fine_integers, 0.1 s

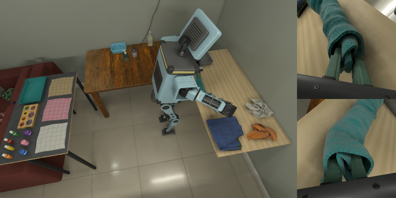R 346 -85 844, 0 84 -54, 57 45 69, 15. L 343 140 857, 1 -84 -54, -54 46 -71, 19. Base. Camera -337 -923 2207, 5 55 -83, 99 -15 -4
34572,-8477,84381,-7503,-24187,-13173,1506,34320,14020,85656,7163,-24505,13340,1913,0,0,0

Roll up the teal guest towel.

34588,-8668,84347,-7544,-24230,-13051,845,34269,15182,86207,6653,-24830,13464,1824,-5,-8,1
